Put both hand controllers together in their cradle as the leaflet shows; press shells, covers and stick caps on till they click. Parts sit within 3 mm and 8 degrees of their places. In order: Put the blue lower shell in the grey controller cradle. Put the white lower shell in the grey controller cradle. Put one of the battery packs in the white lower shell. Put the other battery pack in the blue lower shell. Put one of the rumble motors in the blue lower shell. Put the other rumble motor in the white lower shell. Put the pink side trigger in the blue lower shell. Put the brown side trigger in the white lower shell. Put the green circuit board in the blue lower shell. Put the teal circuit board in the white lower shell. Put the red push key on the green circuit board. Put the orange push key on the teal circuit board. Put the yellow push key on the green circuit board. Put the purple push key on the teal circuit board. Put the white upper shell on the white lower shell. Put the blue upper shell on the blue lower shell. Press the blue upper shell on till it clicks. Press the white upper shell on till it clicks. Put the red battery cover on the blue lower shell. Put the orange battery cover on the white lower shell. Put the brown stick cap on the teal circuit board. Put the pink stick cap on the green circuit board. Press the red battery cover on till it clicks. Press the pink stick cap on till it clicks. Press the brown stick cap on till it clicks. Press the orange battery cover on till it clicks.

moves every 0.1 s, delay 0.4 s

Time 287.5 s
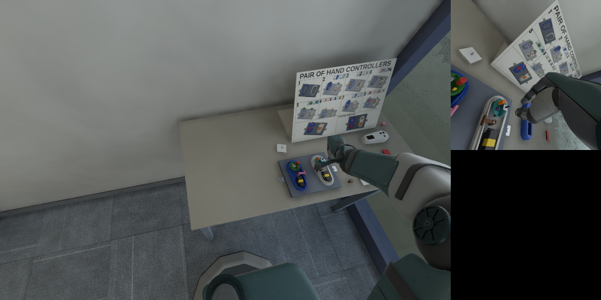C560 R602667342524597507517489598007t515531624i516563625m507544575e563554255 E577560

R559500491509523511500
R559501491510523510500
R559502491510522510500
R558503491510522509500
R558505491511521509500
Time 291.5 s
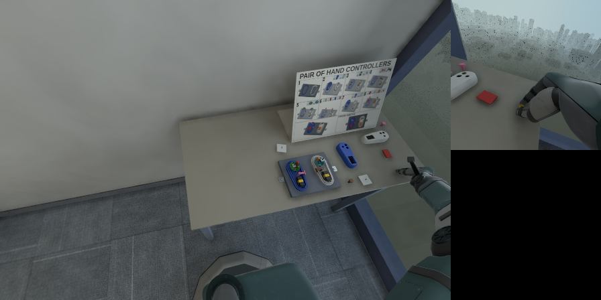C560 R680684334495586550599497514000t515535624i516555626m506544569e600590253 E577560

R451475501500495500500
R443486502500494500500
R440493502500493500500
R439496502499492500500
R439498502499492500500
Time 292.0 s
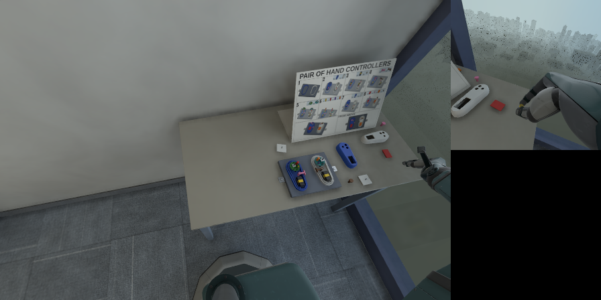C560 R667666334494586551598497518000t515535624i516555626m506544568e592570250 E577560

R439499503500492501500
R438500503500492501500
R438500503500491500500
R438501503500490500500
R438502503500490500500
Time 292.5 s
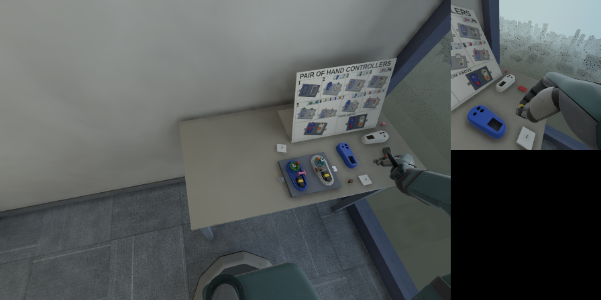C560 R638663334488586549595496530000t515535624i516555626m506544568e581558249 E577560

R438503503500490501500
R438504503499490501500
R439504503500489500500
R441505502500489500500
R446507502500490500500
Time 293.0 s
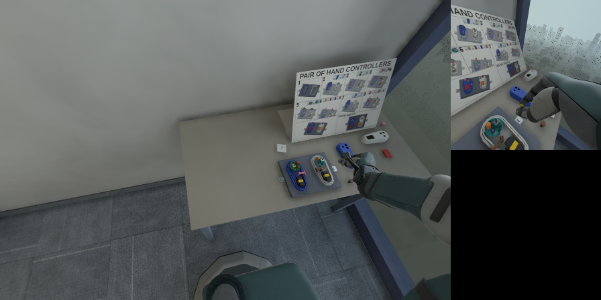C560 R606664334480586547589496546000t515535624i516555626m506544568e568550249 E577560

R463513502500493501500
R480518502500496501500
R491513501
hold
R499500500500500500500
